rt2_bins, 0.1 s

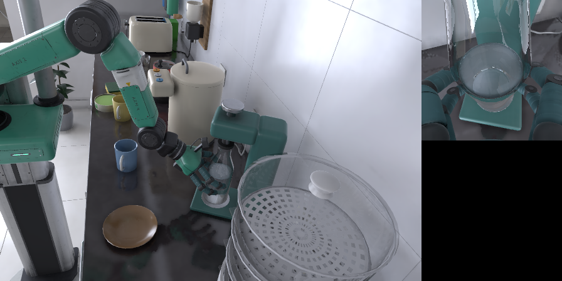R 256 644 977, 24 78 -58, 96 -30 0, 69, tips 18 -43 146, 18 42 146, -18 42 146, -18 -43 146. Camera 901 359 1622, -76 29 -58, 27 96 12

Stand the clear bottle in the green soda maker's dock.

0 128 128 128 128 128 128 143 128 122 129 128 138 130 128 139 130 128 117 130
